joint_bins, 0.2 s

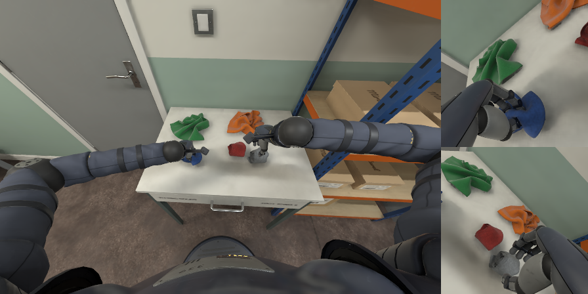R joints 80 59 -90 135 -135 78 -102, 452 -181 963, 0 0 -100, 100 5 0, 35, tips 15 22 124, 21 72 125, 4 71 125, -13 72 122, -27 74 109. L joints 65 37 -93 108 27 -69 80, 527 100 828, 1 0 -100, -100 7 -1, 1, tips 13 -40 123, 28 -54 125, 3 -58 126, -13 -50 122, -28 -51 109. Torso joints 703. Base. Head -5 52. Camera 124 -7 1408, 61 -5 -79, -9 -100 0

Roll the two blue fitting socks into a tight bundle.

128 129 128 129 128 128 128 93 128 128 128 128 128 128 128 128 128 128 128 128 128 128 128 133 125 133 123 149 119 123 0 127 127 128 128 129 128 128 128 128 128 128 128 128 128 128 128 128 128 128 128 128
